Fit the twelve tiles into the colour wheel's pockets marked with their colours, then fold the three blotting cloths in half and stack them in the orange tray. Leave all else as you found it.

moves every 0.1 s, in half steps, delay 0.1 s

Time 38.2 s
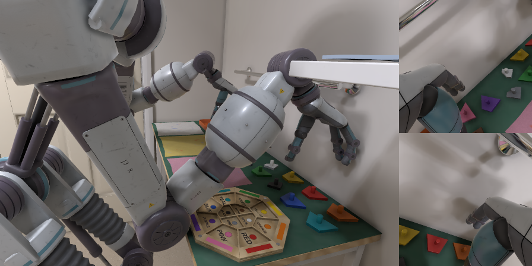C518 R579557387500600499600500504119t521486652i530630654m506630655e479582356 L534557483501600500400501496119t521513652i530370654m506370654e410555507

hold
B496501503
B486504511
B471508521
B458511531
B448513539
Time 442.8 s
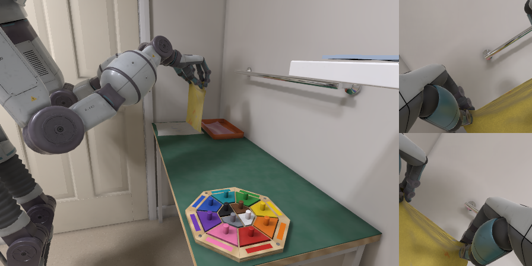C518 R504523502544585530570447547000t520550653i527565655m506562654e410544384 L490523549550584519421553470000t522449654i533436655m507440654e341547517

R531500538494502506500e565460511 L531500540496498506500
R533502542494502506500e565456515 L533500544496498506500
R533498544496502506500e565452517 L536500545498498506500
R533496544496502506500e564450519 L534498546498498506500
R531498544496502506500e560450522 L533500544496498506500
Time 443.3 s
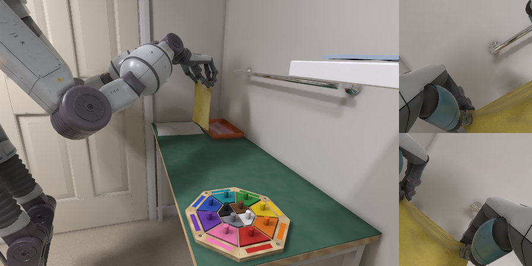C518 R512523513540588526574453548000t520550653i527565655m506562654e426533388 L499523560544588518418548467000t522449654i533436655m507440654e351541524

R531498544496500506500e554450524 L533498544496498506500
R531496542496500506500e538458531 L531496542498496506500
R529498538e523470538 L529498538498496506500
R522500530498502504500e513480535 L522502528498498504500
R516500523 L518498523498500502500
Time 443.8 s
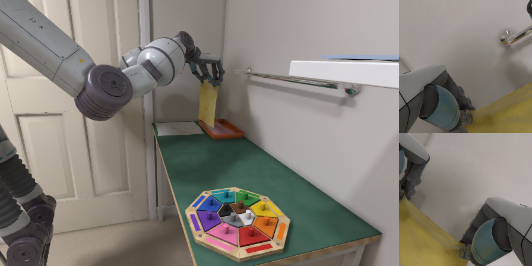C518 R520523523536591522576458549000t520550653i527565655m506562654e438522396 L507523570538591516417542464000t522449654i533436655m507440654e361534529

R511496517498500502500 L511498515
R505498510 L507498510
R504500504 L502502504500498502500
hold
hold
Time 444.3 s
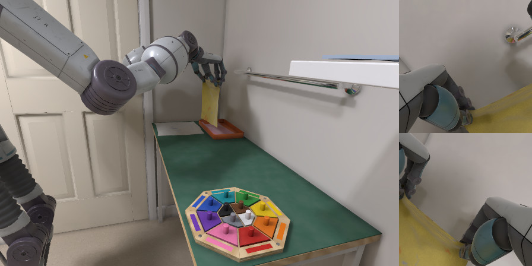C518 R523523527534592521577460549000t520550653i527565655m506562654e440519401 L509523573537592516416540463000t522449654i533436655m507440654e365531531

hold
hold
hold
hold
hold
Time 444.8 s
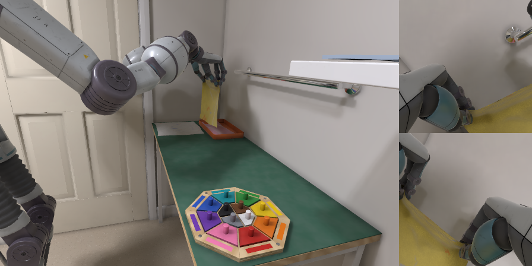C518 R523523527534591521577459549000t520550653i527565655m506562654e440519401 L509523573537592516416540463000t522449654i533436655m507440654e365531531

hold
hold
hold
hold
hold
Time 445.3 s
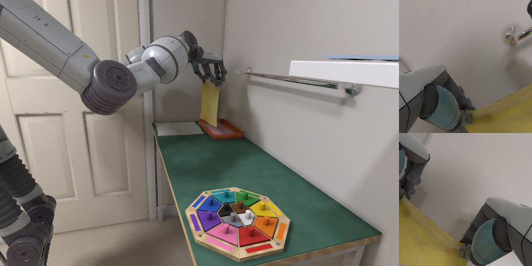C518 R523523527534591521577459549000t520550653i527565655m506562654e440519401 L509523573537592516416540463000t522449654i533436655m507440654e365531531

hold
R500502500 L502502502
R500504502 L504504504
R500510506 L504508506
R501514508 L507512510
R501520510 L509518511502502498500
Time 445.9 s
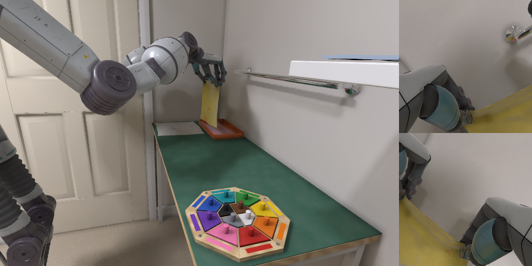C518 R523524527534591521577459549000t520550653i527565655m506562654e439519401 L510525574537592516416540463000t522449654i533436655m507440654e365531531

R501526510502500500500 L509524511
R501530508 L505530510
R500530504 L504528506
R500524502 L502524504
R500518502 L500520502
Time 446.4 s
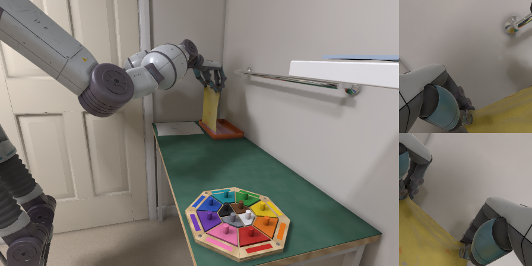C518 R523531529534591522577459549000t520550653i527565655m506562654e437521403 L512531577538591516416541464000t522449654i533436655m507440654e365532531

R500512500 L500514502
R500508500 L500510500
L500506500
hold
hold
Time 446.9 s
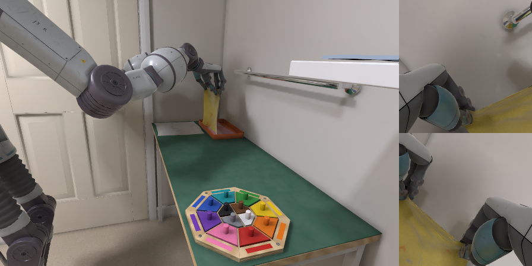C518 R523534530534591522577459549000t520550653i527565655m506562654e436522403 L512534577538591516416541465000t522449654i533436655m507440654e364532531

hold
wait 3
R502502500 L500502500
R504506500 L502506502
R506512502 L506514502500498500500
R510518503500500498500 L508518503
